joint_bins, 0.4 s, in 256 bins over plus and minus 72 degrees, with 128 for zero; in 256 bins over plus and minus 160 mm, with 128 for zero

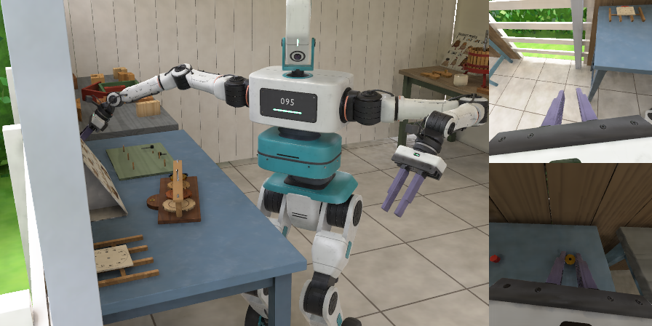R joints 82 111 -109 54 -55 28 -23, 195 -933 21, 45 -54 -71, -76 -65 1, 25. L joints 84 107 -77 119 -77 55 -13, 432 434 141, 61 -25 -75, -39 -92 0, 30. Torso joints 287. Base. Camera 1773 743 784, -81 -45 -36, -48 88 -1

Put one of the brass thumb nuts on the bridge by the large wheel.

124 129 133 130 126 129 130 0 128 128 128 128 128 128 128 60 128 128 128 128
